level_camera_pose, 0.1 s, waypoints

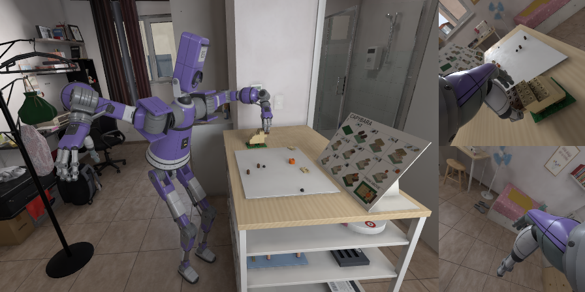R -434 287 592, 0 100 -1, -7 -1 -100, 96, tips 15 -12 123, 21 106 124, 4 106 125, -13 107 122. L 272 439 1341, 0 100 0, -5 0 100, 69, tips 16 -6 124, 24 -90 126, 6 -89 125, -10 -42 57. Base. Camera 553, -2 38 93, 100 6 0
R391572398500600499493499400096t500500500i500500500m500500500r500500500 L568610585500600500495500600069t500500500i500500500m500500500r500500500 B500500500

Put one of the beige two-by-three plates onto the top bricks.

R391572398500600500494500400096 L568605585500600500496500600083t500507500i500493500m500493500r500501504
